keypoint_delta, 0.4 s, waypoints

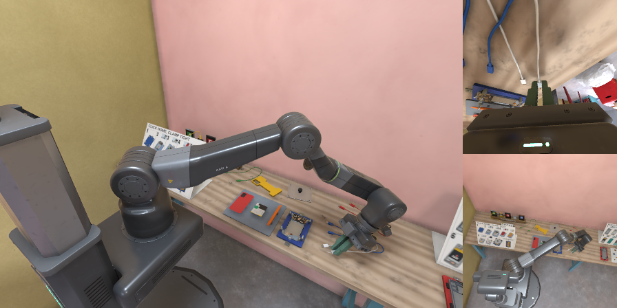R 369 678 493, -48 88 -5, 13 1 -99, 8. Base. Camera 711, 1 52 85, 100 -2 0

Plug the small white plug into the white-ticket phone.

R532355516542519491543518507 B500500500
